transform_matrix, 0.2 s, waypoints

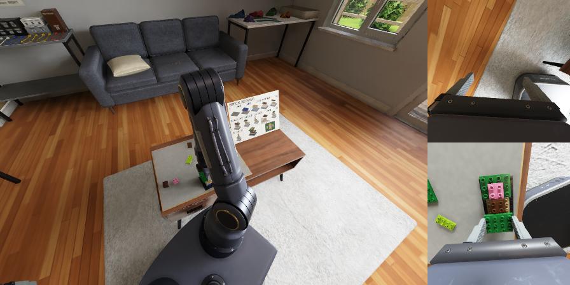R 297 -306 529, 0 0 -100, -94 35 0, 56. L 421 437 596, 0 0 -100, 0 -100 0, 110. Base. Head -49 50. Camera 23 -57 1244, 42 -48 -77, -75 -66 0
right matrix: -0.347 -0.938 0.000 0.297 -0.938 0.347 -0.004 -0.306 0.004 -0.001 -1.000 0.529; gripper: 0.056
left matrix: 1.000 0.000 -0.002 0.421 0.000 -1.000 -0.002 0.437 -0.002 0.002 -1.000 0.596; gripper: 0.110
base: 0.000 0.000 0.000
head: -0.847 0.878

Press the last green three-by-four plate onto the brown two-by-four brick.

right matrix: -0.346 -0.938 0.000 0.297 -0.938 0.346 -0.005 -0.306 0.005 -0.002 -1.000 0.528; gripper: 0.066
left matrix: 1.000 0.000 -0.002 0.421 0.000 -1.000 -0.001 0.437 -0.002 0.001 -1.000 0.597
